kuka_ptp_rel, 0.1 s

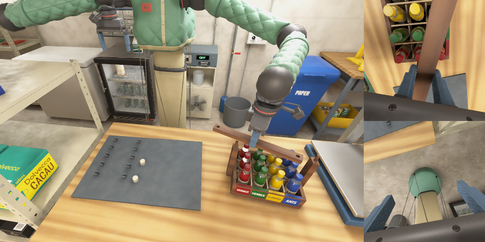R joints 79 44 -75 140 -90 101 -85, 488 -95 398, 0 0 -100, 0 -100 0, 110. L joints 57 59 -59 88 74 -90 92, 819 521 221, 0 -1 -100, 93 -38 0, 27. Torso joints 919. Base. Camera 1276 360 643, -77 -14 -62, -18 98 -1

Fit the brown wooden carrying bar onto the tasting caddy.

L: PTP_REL {A1 -0.41, A2 0.56, A3 0.67, A4 -1.12, A5 0.20, A6 0.18, A7 2.25}
L: GRIP(0.3)
